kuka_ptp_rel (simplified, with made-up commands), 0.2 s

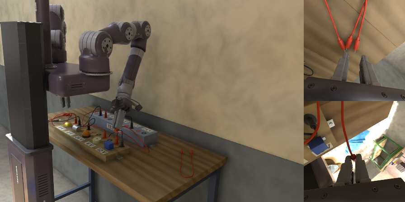R joints -15 72 -1 139 -49 21 -107, 133 -232 968, -58 -43 -69, 8 -87 48, 11. L joints 57 35 66 72 -70 -5 40, 260 465 883, 15 8 -99, -46 89 0, 27. Torso joints 883. Base. Camera -512 -1049 1348, 70 67 -25, 70 -71 5

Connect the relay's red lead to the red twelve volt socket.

R: PTP_REL {A1 -9.14, A2 -7.20, A3 -2.90, A4 3.02, A5 12.35, A6 4.13, A7 -0.12}
R: GRIP(0.4)
L: PTP_REL {A1 -0.05, A2 -0.11, A3 0.13, A4 -0.04, A5 0.05, A6 0.02, A7 0.00}
